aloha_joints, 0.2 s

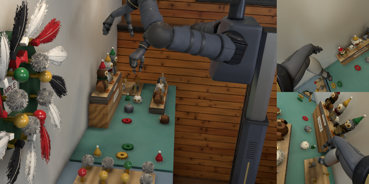R joints 63 64 -73 88 104 -54 -47, 548 -319 166, 1 -2 -100, 51 86 -1, 19, tips 15 23 124, 16 71 126, 6 43 74, -10 40 66, -22 39 59. L joints 103 37 -70 102 72 -98 60, 554 134 482, 0 0 -100, -100 0 0, 96, tips 15 12 123, 21 -106 124, 4 -106 125, -13 -107 122, -28 -104 102. Torso joints 785. Base. Camera 198 1539 775, 17 -91 -37, -98 -20 5
[1.797, 0.639, -1.226, 1.773, 1.259, -1.715, 1.053, 1.00, 0.015, 0.012, 0.123, 0.021, -0.106, 0.124, 0.004, -0.106, 0.125, -0.013, -0.107, 0.122, -0.028, -0.104, 0.102, 1.098, 1.124, -1.270, 1.539, 1.815, -0.941, -0.814, 0.20, 0.015, 0.023, 0.124, 0.016, 0.071, 0.126, 0.006, 0.043, 0.074, -0.010, 0.040, 0.066, -0.022, 0.039, 0.059, 0.785, 0.000, 0.000, 0.000]

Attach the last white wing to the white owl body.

[1.797, 0.639, -1.226, 1.772, 1.259, -1.715, 1.053, 1.00, 0.015, 0.012, 0.123, 0.021, -0.106, 0.124, 0.004, -0.106, 0.125, -0.013, -0.107, 0.122, -0.028, -0.104, 0.102, 1.112, 1.108, -1.319, 1.521, 1.648, -0.803, -0.483, 0.20, 0.015, 0.023, 0.124, 0.016, 0.071, 0.126, 0.006, 0.043, 0.074, -0.010, 0.040, 0.065, -0.022, 0.039, 0.059, 0.785, 0.000, 0.000, 0.000]
